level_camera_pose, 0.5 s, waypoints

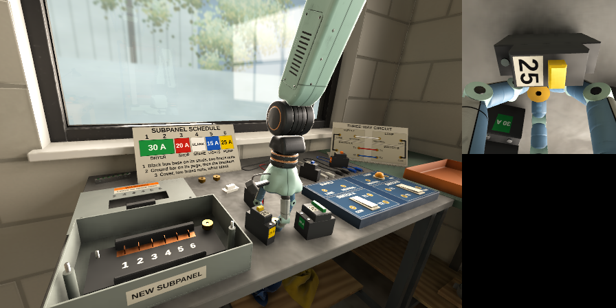R 124 306 442, 0 100 0, -9 0 100, 19, tips 0 -18 146, 15 9 145, -15 9 145. Base. Camera 330, 1 30 95, 100 -5 0
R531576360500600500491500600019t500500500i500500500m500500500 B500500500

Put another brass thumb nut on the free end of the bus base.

R529561360500600500488500599004t500511495i488492493m513493493
